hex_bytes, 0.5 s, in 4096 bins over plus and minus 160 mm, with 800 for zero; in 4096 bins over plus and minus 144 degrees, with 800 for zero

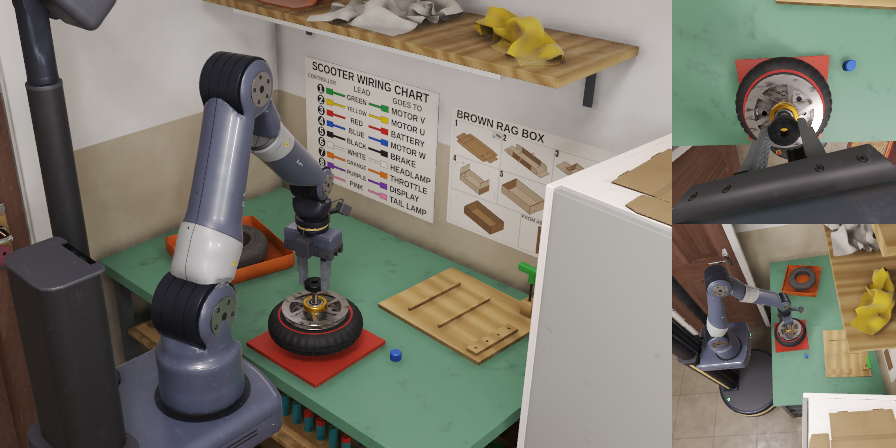R -53 900 1507, 0 100 0, 87 0 -50, 40. Base. Camera 1060, 0 45 89, 100 1 0

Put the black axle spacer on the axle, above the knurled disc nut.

7FB802880800800800B93800800800
